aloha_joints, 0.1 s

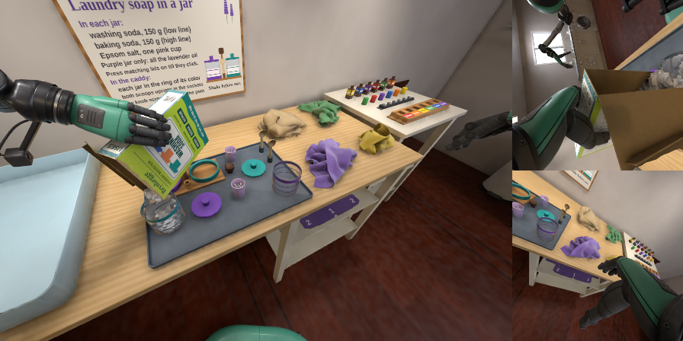R joints 1 67 42 123 83 -94 5, 395 -391 283, 0 1 -100, 97 25 0, 96, tips 15 -12 123, 21 106 124, 4 106 125, -13 107 122, -28 104 102. L joints 30 80 -10 111 128 -62 -114, 486 262 265, 72 -29 -63, 39 92 2, 49, tips 15 -13 124, 21 -77 125, 4 -77 125, -12 -76 121, -27 -76 109. Torso joints 243. Base. Head 3 37. Camera 139 4 498, 72 4 -70, 5 -100 -1
[0.517, 1.400, -0.180, 1.934, 2.226, -1.089, -1.988, 0.51, 0.015, -0.013, 0.124, 0.021, -0.077, 0.125, 0.004, -0.077, 0.125, -0.012, -0.076, 0.121, -0.027, -0.076, 0.109, 0.023, 1.168, 0.730, 2.143, 1.449, -1.647, 0.096, 1.00, 0.015, -0.012, 0.123, 0.021, 0.106, 0.124, 0.004, 0.106, 0.125, -0.013, 0.107, 0.122, -0.028, 0.104, 0.102, 0.243, 0.000, 0.000, 0.000, 0.050, 0.645]

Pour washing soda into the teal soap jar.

[0.359, 1.571, -0.100, 1.967, 2.414, -0.983, -2.109, 0.35, 0.011, -0.044, 0.117, 0.020, -0.062, 0.123, 0.004, -0.068, 0.123, -0.012, -0.073, 0.120, -0.026, -0.074, 0.109, 0.021, 1.157, 0.744, 2.152, 1.448, -1.658, 0.094, 1.00, 0.015, -0.012, 0.123, 0.021, 0.106, 0.124, 0.004, 0.106, 0.125, -0.013, 0.107, 0.122, -0.028, 0.104, 0.102, 0.243, -0.001, 0.000, -0.001, 0.049, 0.645]
